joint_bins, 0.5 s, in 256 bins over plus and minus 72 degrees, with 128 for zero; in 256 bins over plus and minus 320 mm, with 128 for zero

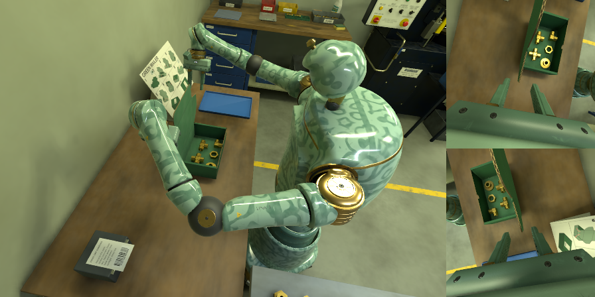R joints 87 44 -47 75 145 -141 -2, 572 -301 1046, 0 36 -93, 100 -5 -2, 44. L joints 91 21 -56 76 132 -125 7, 576 76 1044, -1 -37 -93, -100 1 1, 44. Torso joints 269. Base. Camera 345 559 1609, 6 -67 -74, -98 -16 7

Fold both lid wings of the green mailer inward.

128 127 128 126 129 127 126 103 128 128 128 127 128 128 126 102 128 128 128 128
